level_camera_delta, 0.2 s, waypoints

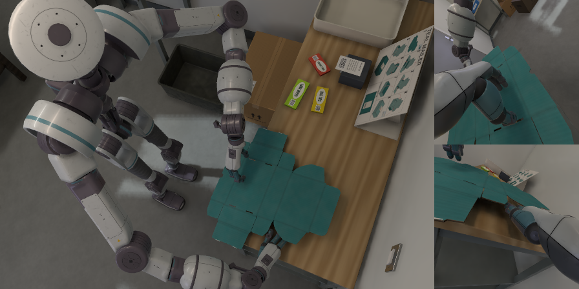R 32 1797 178, 17 96 20, 64 -26 72, 35, tips 72 128 92, 38 178 119, 6 190 126. L -80 1704 532, 34 94 0, 30 -11 95, 76, tips 21 -10 153, 30 -106 155, 6 -106 154. Base. Camera 2535, -11 93 35, 99 11 0

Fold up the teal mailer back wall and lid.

R500500500500500500499t501500500i500499500m500499501 L539506477483510491501t500500500i500500500m500500501 B500500500
